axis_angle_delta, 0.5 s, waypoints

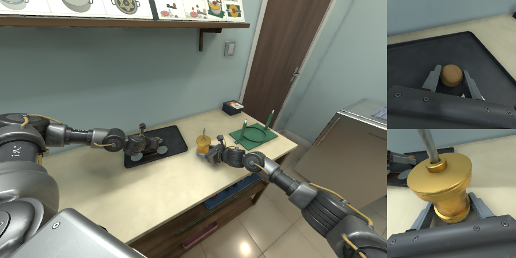R 615 179 17, 34 82 -45, 92 -38 0, 73. L 571 460 32, 81 13 -58, 16 -99 1, 45. Base. Camera 130 34 553, 73 31 -61, 39 -92 0

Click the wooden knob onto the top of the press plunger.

right position: 0.0 0.0 0.1; gripper: 6.2
left position: 0.3 -2.0 3.5; rotation: 0.97 0.24 -0.09 0.1; gripper: 3.5
base: 0.0 0.0 0.0
